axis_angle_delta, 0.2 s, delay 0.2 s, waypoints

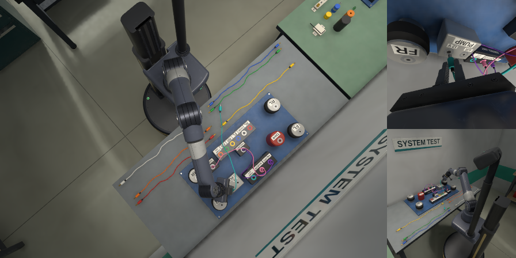R 696 -203 118, 45 36 -82, -62 78 0, 15. Base. Camera 466 -250 1370, -10 10 -99, 68 73 0

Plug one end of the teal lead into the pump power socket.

position: 0.0 0.1 -2.1; rotation: -0.42 0.86 -0.30 0.5; gripper: 0.0
base: 0.0 0.1 0.0
